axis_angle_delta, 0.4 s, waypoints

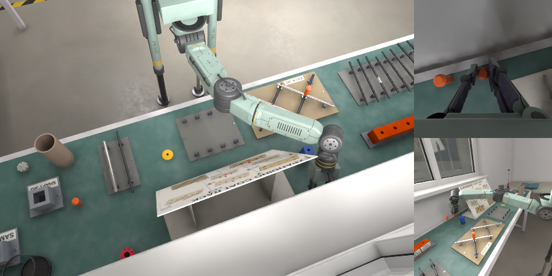R 968 251 50, 52 -12 -84, -23 -97 0, 23. Base. Camera 1085 -210 1094, -39 14 -91, 29 96 2

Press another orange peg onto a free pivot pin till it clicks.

position: -1.2 0.3 1.9; rotation: 0.36 -0.61 0.71 0.1; gripper: 0.0
base: 0.0 0.0 0.0
